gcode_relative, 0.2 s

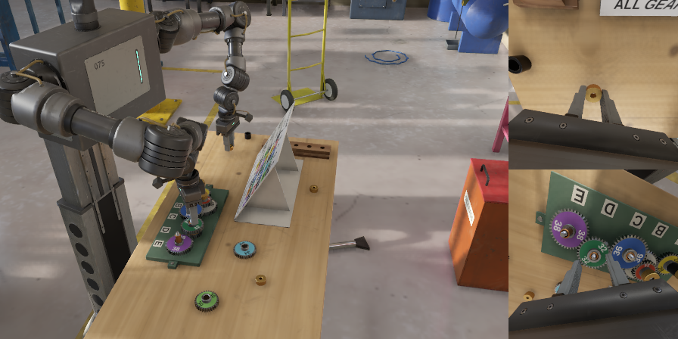R 330 -13 89, 0 0 -100, -78 63 0, 45. L 171 460 32, 0 0 -100, 7 -100 0, 26. Base. Camera 1032 -856 988, -41 72 -56, 88 48 -2

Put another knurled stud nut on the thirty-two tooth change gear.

T1 G91 G1 X24.7 Y-6.3 Z8.5 A0.0 B-0.1 C13.1 S47.4
T2 G91 G1 X18.6 Y-38.7 Z11.2 A-0.1 B-0.2 C8.8 S0.0
